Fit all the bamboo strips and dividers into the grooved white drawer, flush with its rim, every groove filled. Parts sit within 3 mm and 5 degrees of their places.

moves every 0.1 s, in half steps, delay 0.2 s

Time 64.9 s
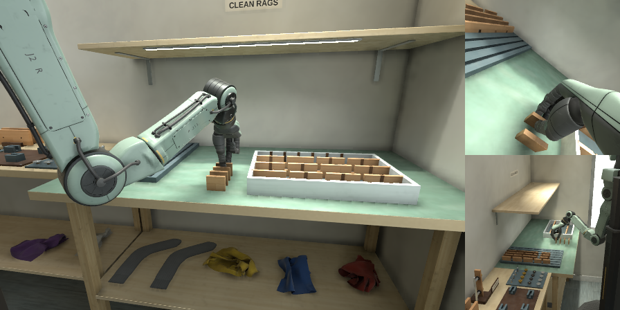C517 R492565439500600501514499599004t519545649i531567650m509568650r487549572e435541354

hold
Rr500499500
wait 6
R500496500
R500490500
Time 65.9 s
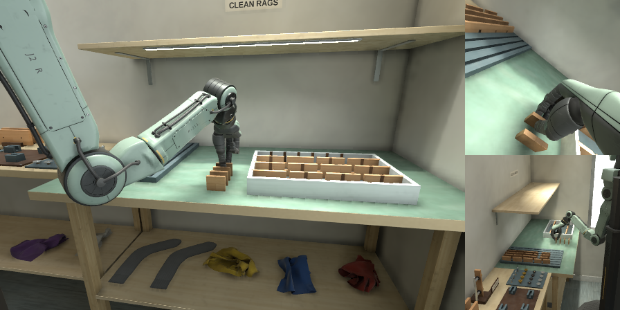C517 R492565439500600501514499599004t519545649i531567650m508568650r487546571e435541354

R500482500
R500474500
R500466500
R500464500
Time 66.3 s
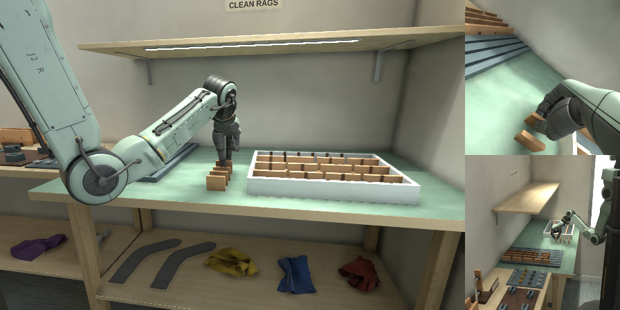C517 R492562439500600501514499599004t519545649i531567650m508568650r487546571e435541355

R500464500
R500464500500502500500
R508462504500508500500
R518460509500518500500
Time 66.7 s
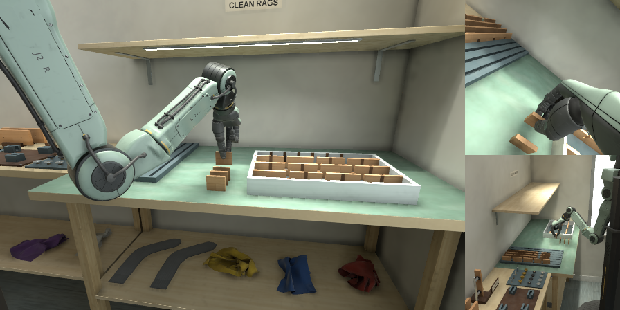C517 R492554439501600501515499599004t519545649i531567650m508568650r487546571e438540357

R529474517498532498500
R543490524498546496500
R549498528500554496500
R551500530500558496500
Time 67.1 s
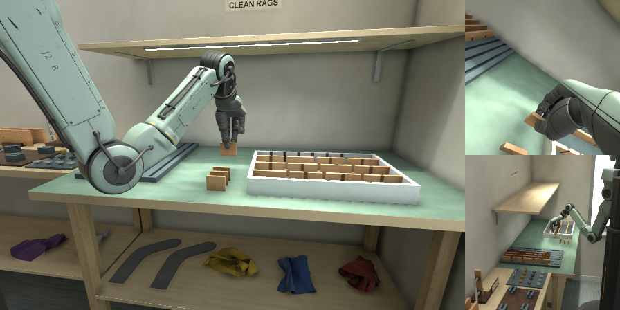C517 R498547442502600500533499594004t519545649i531567650m508568650r487546571e441539361

R553500530498558494500
R553500530498558494500
R555500530498558494500
R555500530496558494500
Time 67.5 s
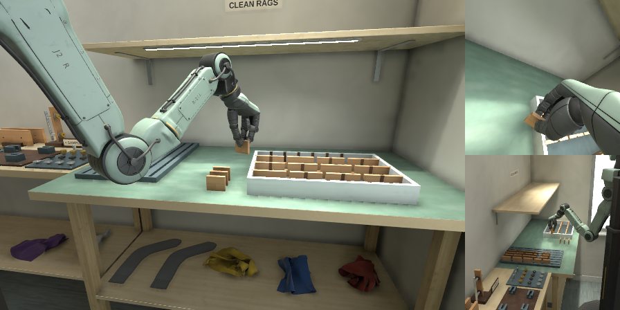C517 R509547448503600498570499571004t519545649i531567650m508568650r487546571e443537367

R553500530496558496500
R553500530496558496500
R551500528496556496500
R547500526496552496500
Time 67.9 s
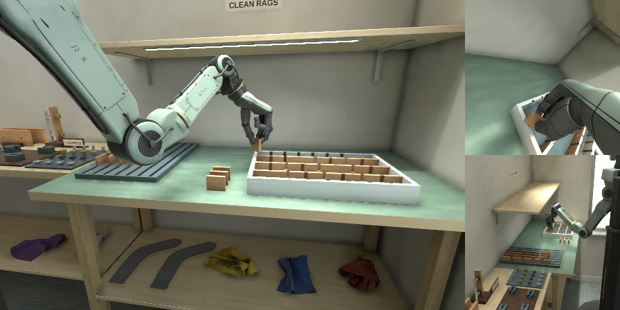C517 R521547454504600494594499534004t519545649i531567650m508568650r487546571e447531379

R541502522496544496500
R533504519498534498500
R523508515498526498500
R516510509498518498500
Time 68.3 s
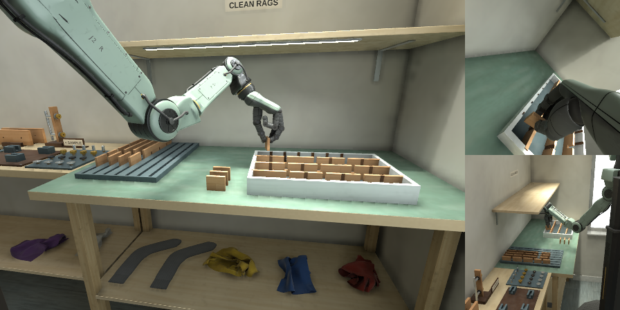C517 R531547459502599490600497497004t519545649i531567650m508568650r487546571e454521393

R508508502
hold
hold
hold
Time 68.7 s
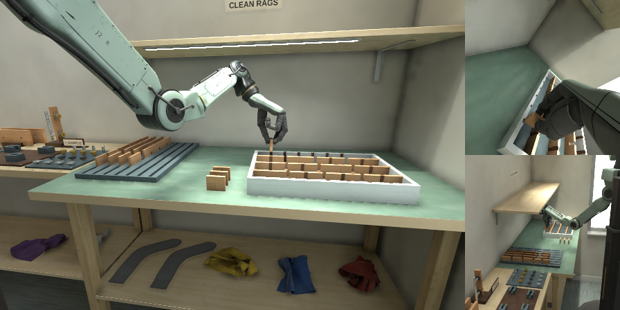C517 R534549461502599488599496486004t519545649i531567650m508568650r487546571e457516398

R500502500500504498500
R498504500500508498500
R498506498500506498500
R500508498
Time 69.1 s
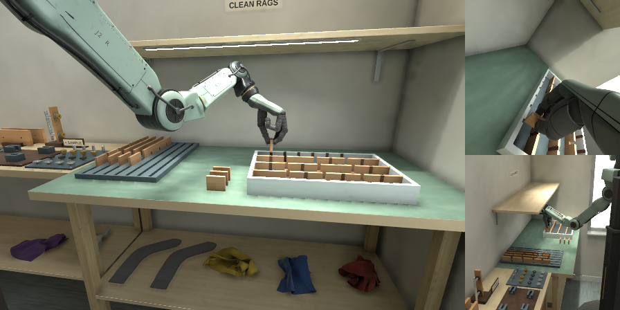C517 R534549461503599489599496484004t519545649i531567650m508568650r487546571e457516398

R500508500
R500506500
R502504502
R502504506
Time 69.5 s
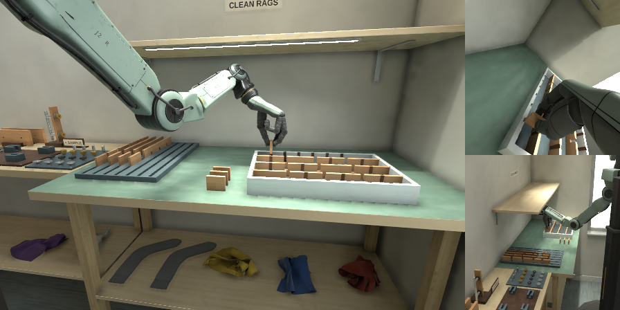C517 R534551461503599489598495482004t519545649i531567650m508568650r487546571e457516398

R500504502506500500500
R498504496512500498500
R498506492514500499500
R500506492512500498500
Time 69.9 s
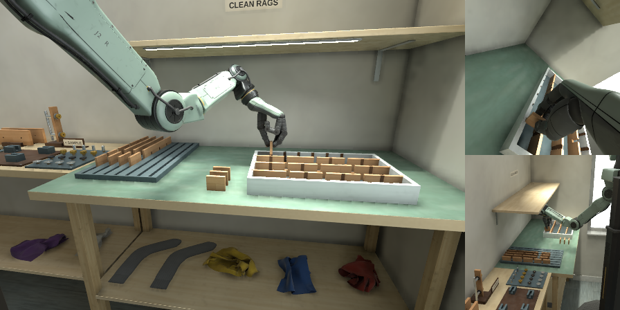C517 R534552461503600491598495482004t519545649i531567650m508568650r487546571e457516398

hold
R500502500
hold
hold
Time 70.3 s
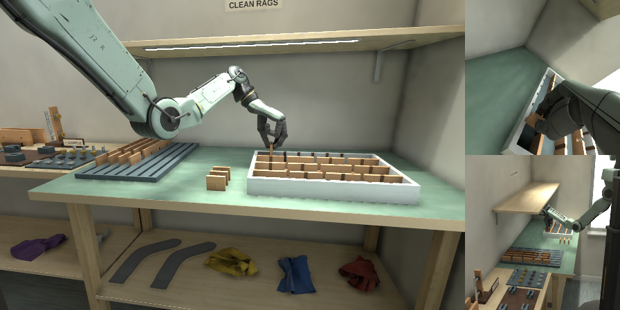C517 R534553460504600498598495482004t519545649i531567650m508568650r487546571e455520394

R498510498502502500500
R498520498502504500500
R500526500
R500526500
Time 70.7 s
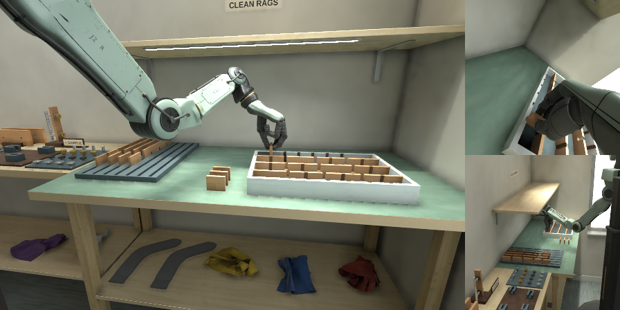C517 R534555460504600499598496481004t519545649i531567650m508568650r487546571e455520393

R500526500502500500500
R500522500
R500518500
R500514500
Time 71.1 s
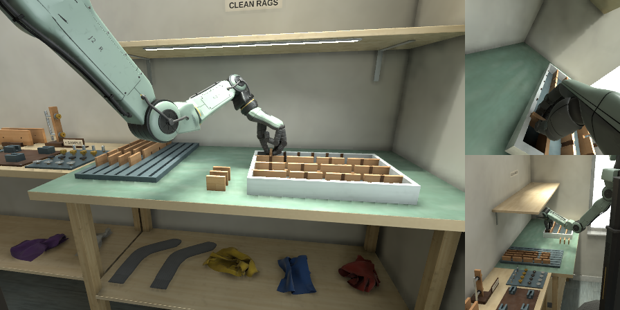C517 R534560460504600499598496480004t519545649i531567650m508568650r487546571e454521392

hold
hold
hold
Rt502512497i499493498m500495498
R500498500t501504499i500498499m500498499
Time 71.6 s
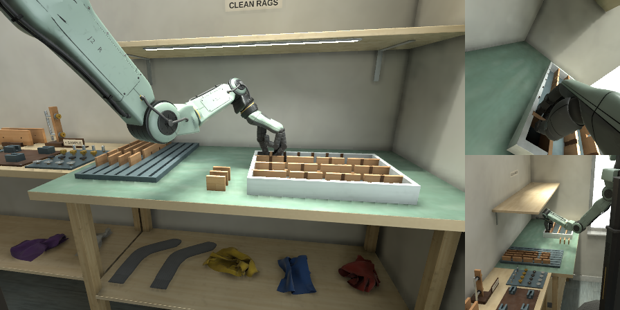C517 R534563460504600500598496480004t519545649i531567650m508568650r487546571e454522392

Rt500499500i500501500m500501500
hold
R500498500t500499500i499501500m500501500
R500496500m500501500
R500494500t500497500i500503500m500503500
R500488500t500495500i500505500m500504500r500501503
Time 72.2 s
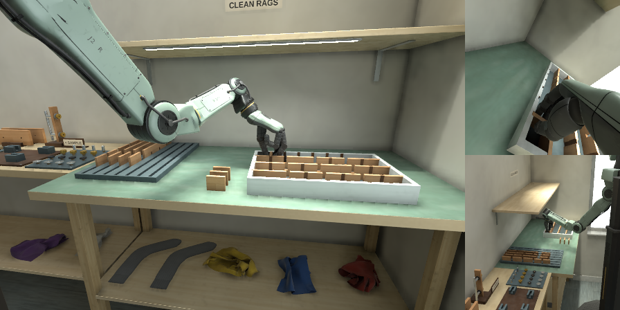C517 R534562460504600499598496480007t519543649i531569651m508570650r487546571e454522392

R500468500t500497500r500501505
R498450500500498500500m500501500r500501505
R488452492500488500500r500502505
R475464481498474500500i500500499
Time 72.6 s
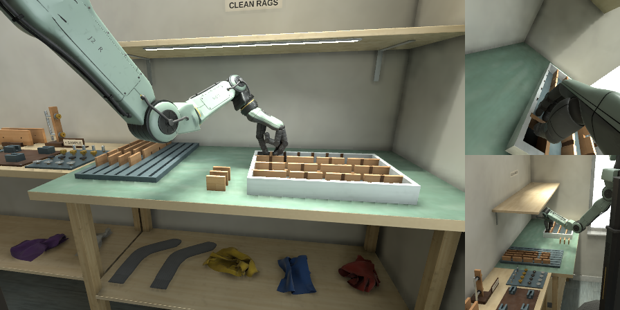C517 R534559460504600500598496480015t519539649i530573651m508574650r487546574e454521392

R463482471498460502500r500501503
R455494466500452502500
R453502464500448502500
R453502464500446502500
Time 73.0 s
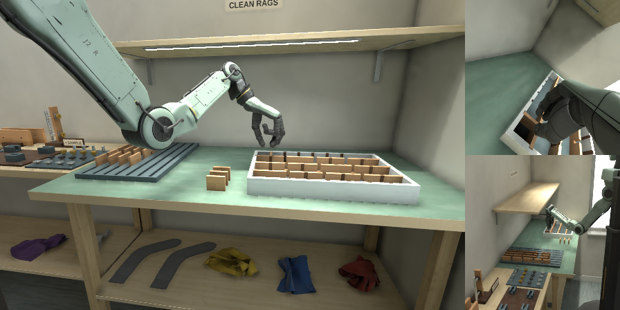C517 R529550457504600500600496499015t519539649i530574650m508574650r487548579e451526386

R451502464500446502500
R451502464500448502500
R451500464500448502500
R451500464498446502500
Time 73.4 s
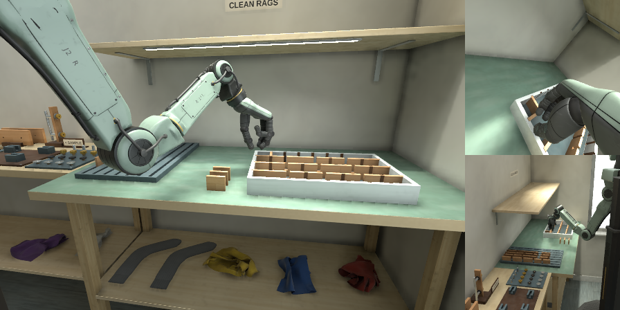C517 R518551449503600501592496539016t519539649i530574650m508574650r487548580e444535372

R451502464498446504500
R451502464498448504500
R451502464500448502500
R453502464500448504500
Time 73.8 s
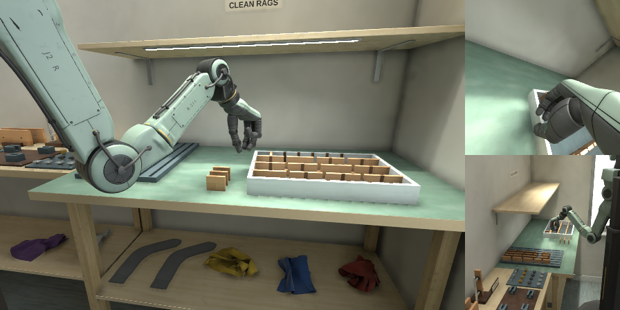C517 R507550441502600501568497573016t519539649i530574650m508574650r487548580e439539361

R455502466498450504500
R461504470498454502500
R469516477498464502500
R477526483498476504500
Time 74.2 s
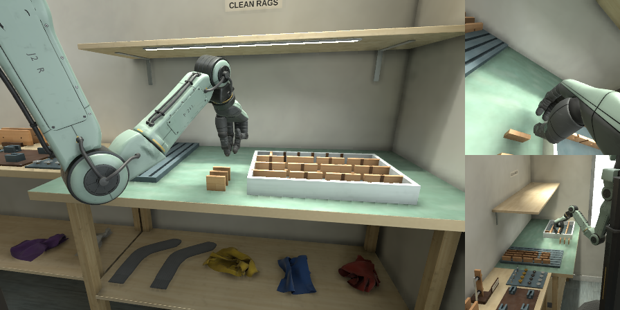C517 R496550433502600502535498594016t519539649i530574650m508574650r487548580e436541354

R486532491498486504500
R498530498
R502520500
R500506500
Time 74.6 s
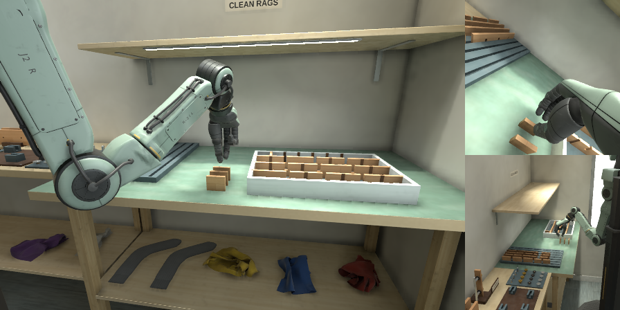C517 R491555429500600501515499599016t519539649i530574650m508574650r487548580e434542351

hold
hold
R500512500
R500526500
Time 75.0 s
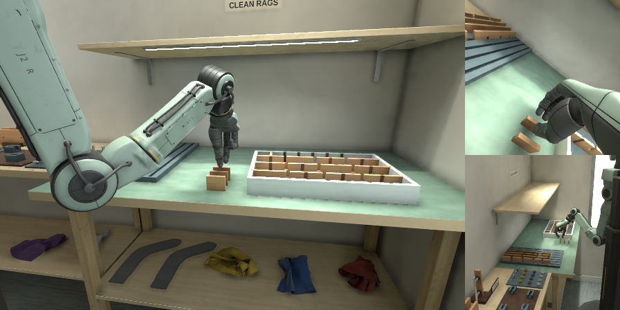C517 R491558429500600501515499599016t519539649i530574650m508574650r487548580e433542351

R500528500
R500522500
R500516500
R500512500
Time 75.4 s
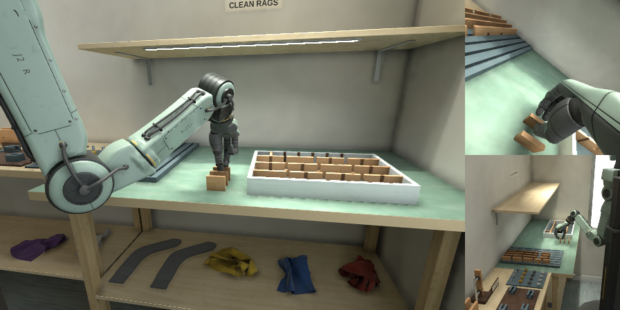C517 R491562429500600500515500599016t519539649i530574650m508574650r487548580e431542350

hold
hold
hold
Rt500505500i500498501m500496500
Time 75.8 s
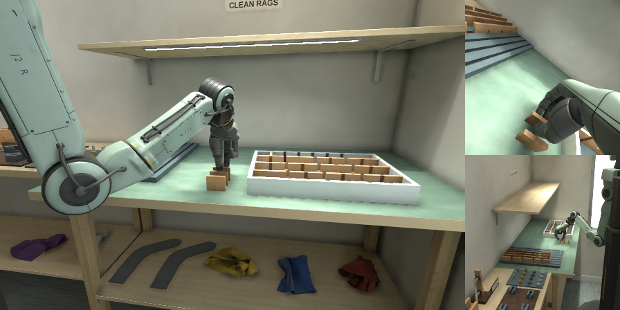C517 R491565429500600501515500599016t519539649i530574650m508574650r487548580e430542349

Rt500506500i500496501m500494500
Rt500506500i500495500m500494500
Rt500506499i500493499m500494499
Rt500502499i500497499m500499499
Rt501508497i500497498m499497498r500500499
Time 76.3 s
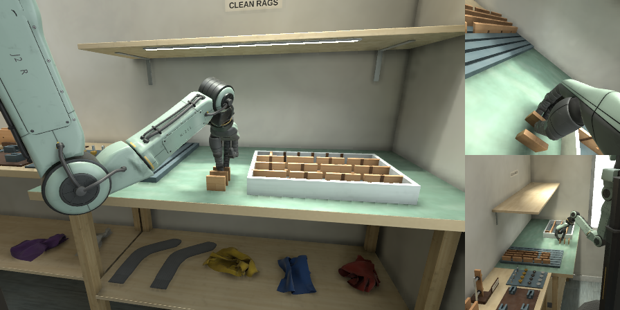C517 R491564429500600501515499599007t519543649i530570650m508568650r487548580e430542349

Rt502514495i499495498m499495497r500500497
Rt502518494i499493497m499492496r500500496
Rt502516495r500500496
Rr500500496
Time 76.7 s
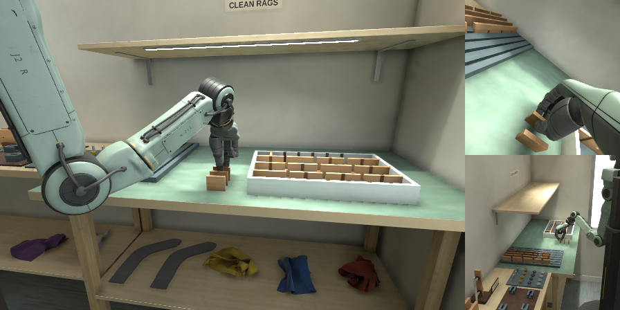C517 R491565429500600501515500599004t519545648i531569650m508568650r487548578e430542349

Rr500500497
Rr500500497
Rr500501497
Rr500497499
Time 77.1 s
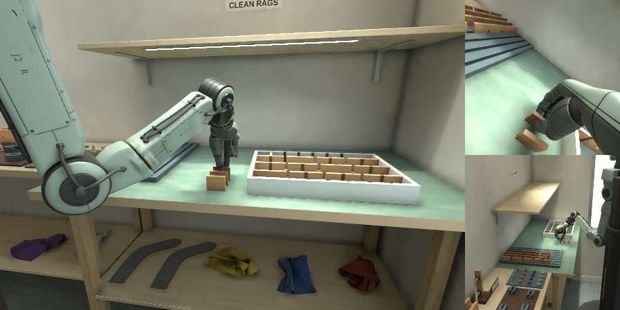C517 R491565429500600501515500599004t519545649i531569649m508568650r487548573e430542349

Rr500497499
hold
hold
hold
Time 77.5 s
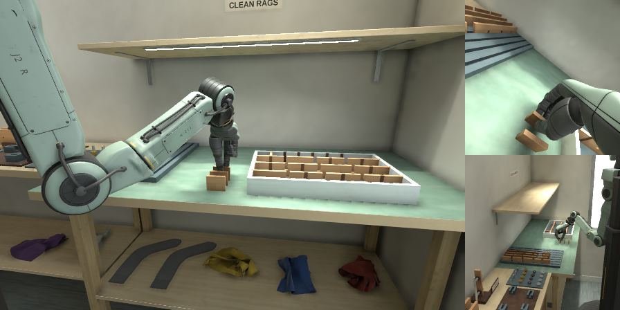C517 R491565429500600501515499599004t519545649i531569649m508568650r487546571e430542349

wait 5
Rt501505499i499499500m500498499r500503508
Rt501510497i499496499m500495498r500503505
Rt502516495i499493498m500493497r500503501
Rr500500496
Rm499492497r500500497
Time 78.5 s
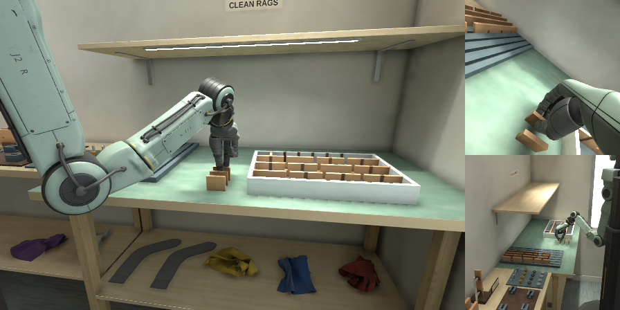C517 R491565429500600501515499599004t519545649i531570650m508568650r487548576e430542349

Rr500501497
Rr500497499
Rm499492496r500497499
Rr500497499
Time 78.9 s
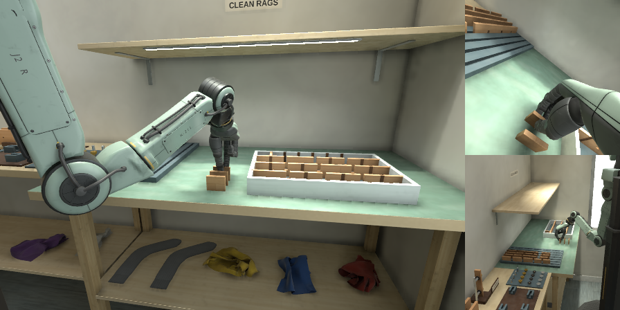C517 R491565429500600501515499599004t519546649i531569650m508568650r487549572e430542349

hold
hold
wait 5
R500496500
R500490500
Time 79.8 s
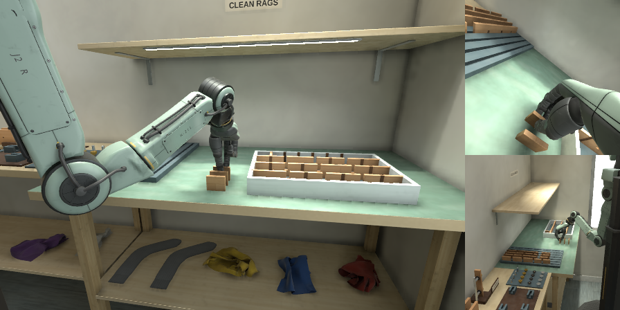C517 R491565429500600501515500599004t519546649i531569650m508568650r487545571e430542349

R500480500
R500474500
R500468500
R500464500
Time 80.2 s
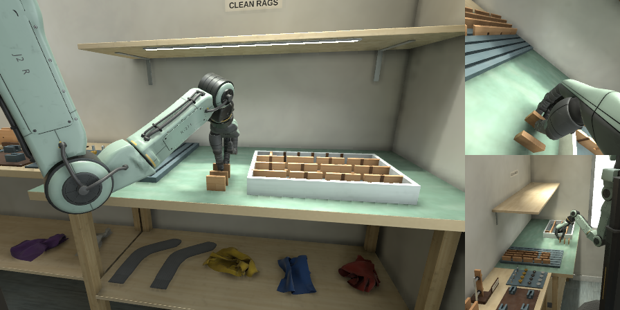C517 R491561429500600501515499599004t519546649i531569650m508568650r487545571e431542349

R500464500
R502464498
R514462495500508500500
R532460489500518500500
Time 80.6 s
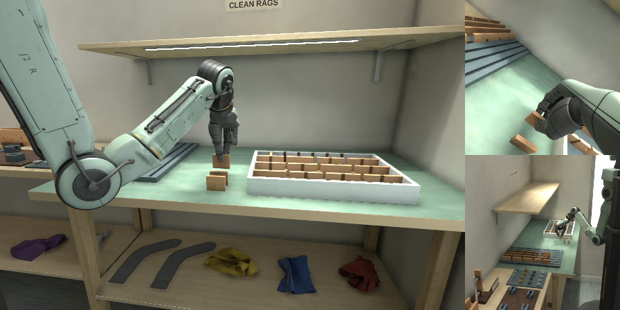C517 R491554429500600501515499599004t519546649i531569650m508568650r487545571e434542352

R563474478502532502500
R591490469502546504500
R605498464502556504500
R608502462502558502500
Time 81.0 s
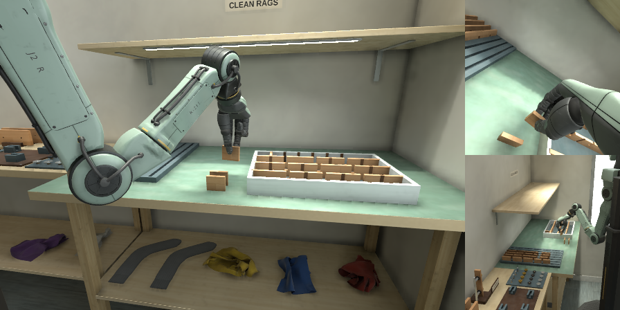C517 R501547426499600502533499594004t519546649i531569650m508568650r487545571e439540354

R610502460502558500500
R610500460502560500500
R610500462502560500500
R610500462502558498500
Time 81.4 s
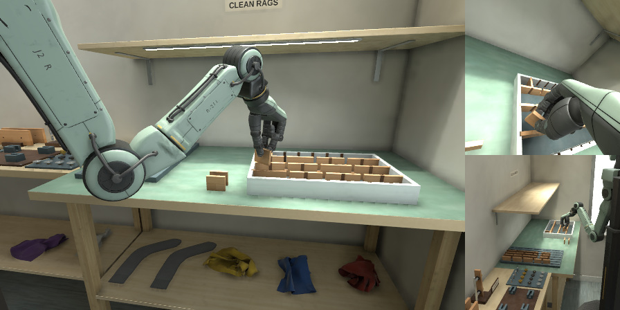C517 R525547417497600504571499571004t519546649i531569650m508568650r487545571e446539355

R610500462502558498500
R610500462504558498500
R603500464504556496500
R597500466502554496500
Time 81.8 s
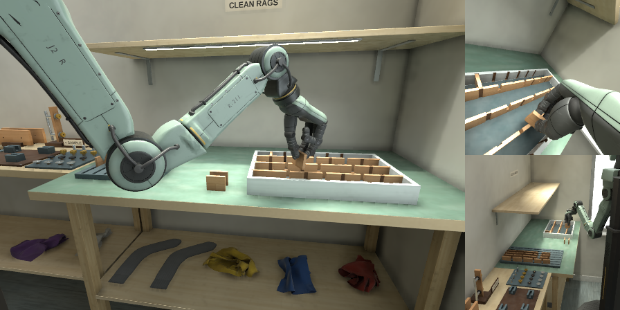C517 R550547408499600508594499533004t519546649i531569650m508568650r487545571e455535357

R583500471500546496500
R567502477500536496500
R549510484500526498500
R530514489500518498500
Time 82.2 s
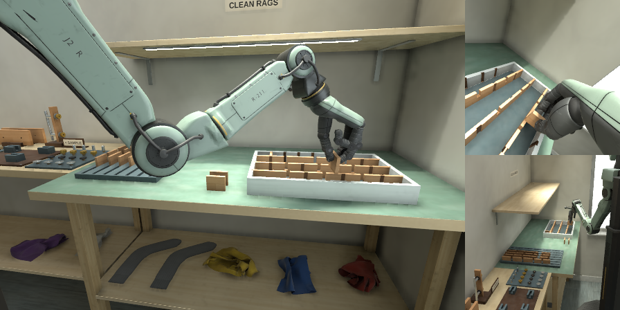C517 R570547401503599510600497496004t519546649i531569650m508568650r487545571e466529361

R514510495
R504502500500502498500
hold
hold
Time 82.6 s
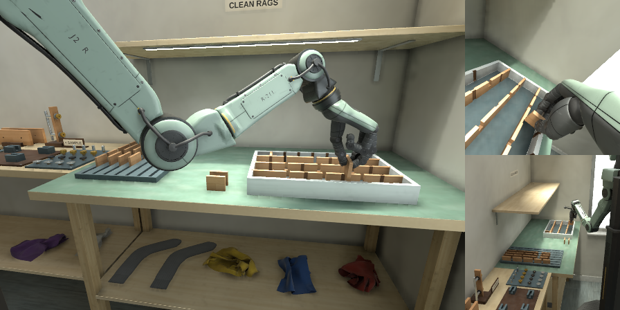C517 R576549399504599510599497485004t519546649i531569650m508568650r487545571e470527362

R498504500502494496500
R496508498504488494500
R496508498
R500506500
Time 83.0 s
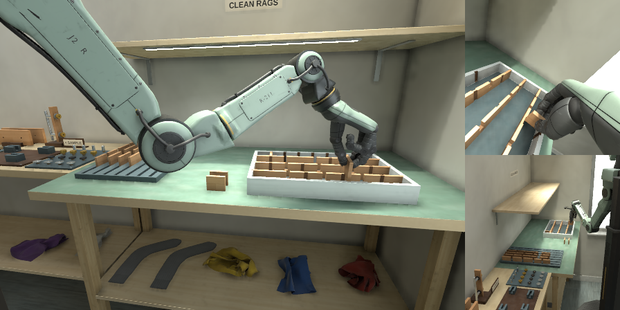C517 R576549399506599511599495488004t519546649i531569650m508568650r487545571e469528361

R500508500
R500508500
R500506496
R498502494
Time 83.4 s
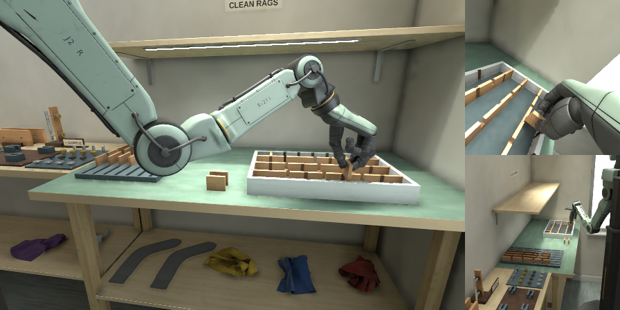C517 R575551399507599512599494490004t519546649i531569650m508568650r487545571e467529360

R500502498496498502500
R500504504490498502500
R502506508486500501500
R502506508488500502500
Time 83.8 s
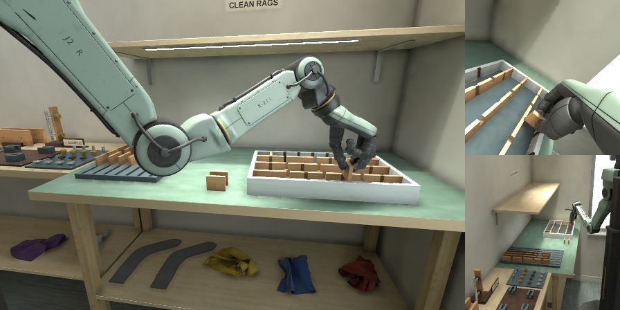C517 R575552398506599510599495491004t519546649i531569650m508568650r487545571e467529360

R500506506494500502500
hold
hold
R500500504
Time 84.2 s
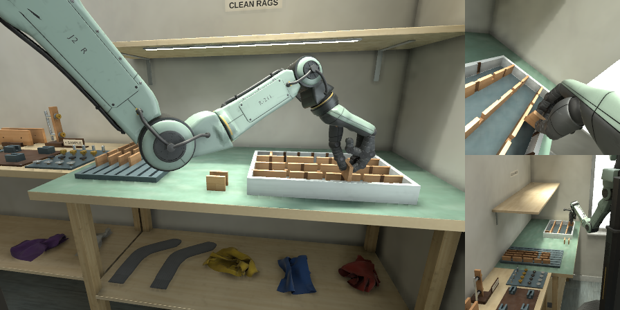C517 R576552399505600503599495491004t519546649i531569650m508568650r487545571e469527362

R500494504
R500490502
R500488500
hold
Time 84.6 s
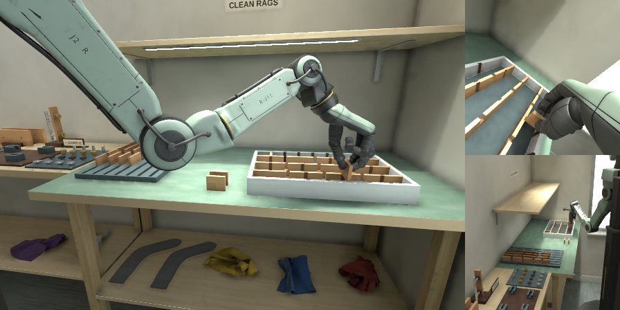C517 R575552400505600503599495491004t519546649i531569650m508568650r487545571e469527363

R500496500
hold
hold
R500498496504502498500
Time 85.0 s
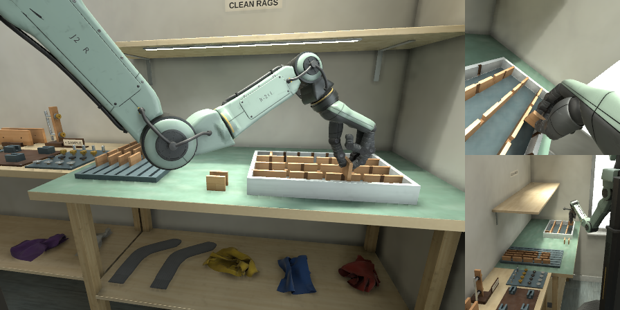C517 R575550400505600503599495491004t519546649i531569650m508568650r487545571e470527363

R498498494508504496500
R498502496506504498500
R500506500
R500508502
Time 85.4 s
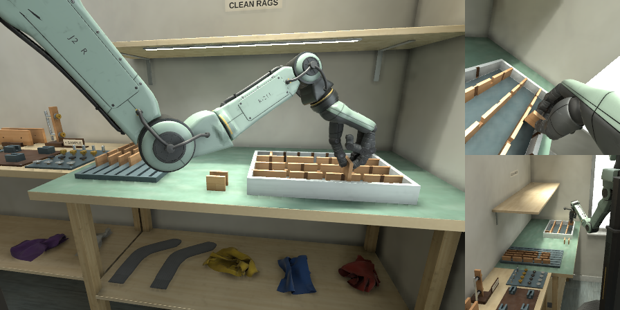C517 R575550399507600506599494489004t519546649i531569650m508568650r487545571e469528362

R500508500
R498506496
R498502494
R500502500494500500500
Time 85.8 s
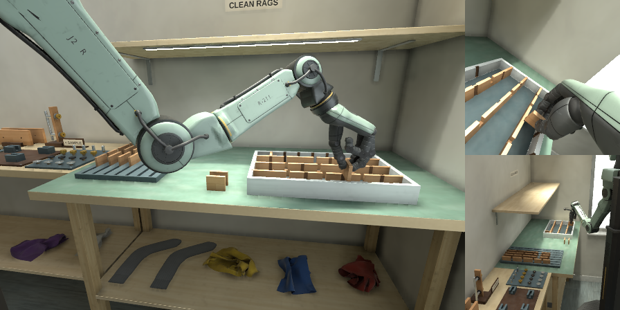C517 R575552399506600507599494489004t519546649i531569650m508568650r487545571e468528362

R502504504488500502500
R502506506488500502500
R500508506490500502500
R500504504494500502500
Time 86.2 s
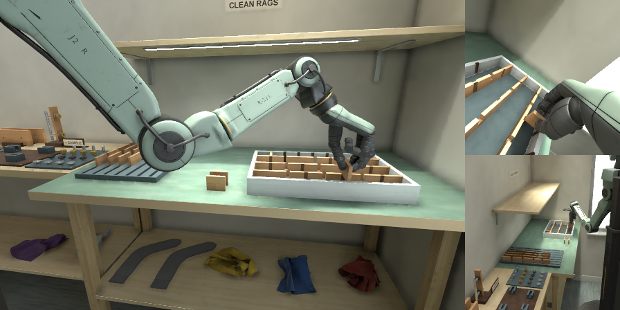C517 R575552399506600501599494489004t519546649i531569650m508568650r487545571e468528363

R500500502
hold
hold
R500510502498500500500
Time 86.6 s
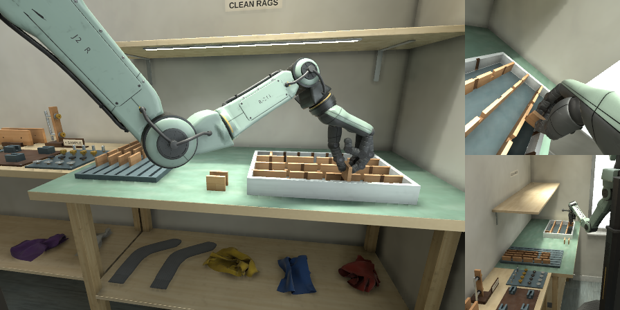C517 R575553400505600498599495489004t519546649i531569650m508568650r487545571e469527364

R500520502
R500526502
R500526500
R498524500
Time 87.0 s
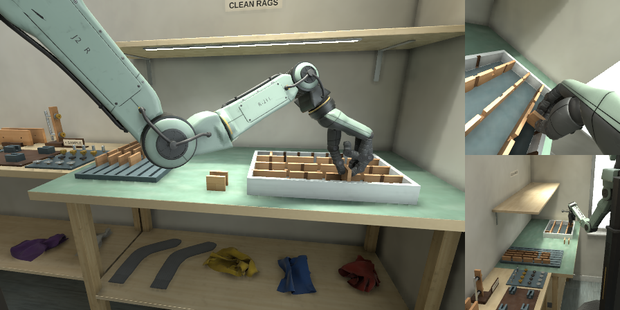C517 R576556400505600497599495489004t519546649i531569650m508568650r487545571e469527364

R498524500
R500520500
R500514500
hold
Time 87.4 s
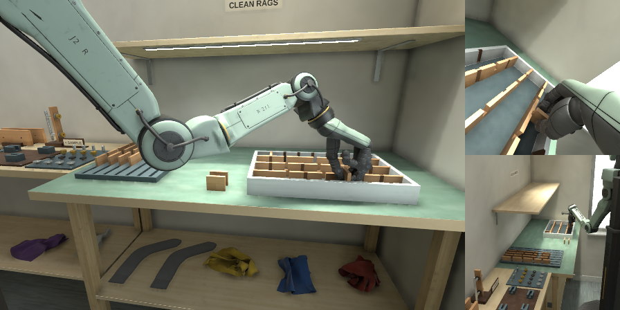C517 R575562400505600497599495489004t520546649i531569650m508569650r487545571e468528364

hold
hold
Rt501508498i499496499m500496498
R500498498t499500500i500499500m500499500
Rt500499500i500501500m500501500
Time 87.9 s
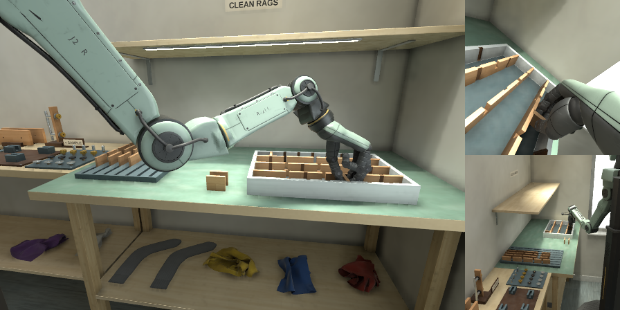C517 R575563400505600497599495489004t520546649i531569650m508568650r487545571e467528363

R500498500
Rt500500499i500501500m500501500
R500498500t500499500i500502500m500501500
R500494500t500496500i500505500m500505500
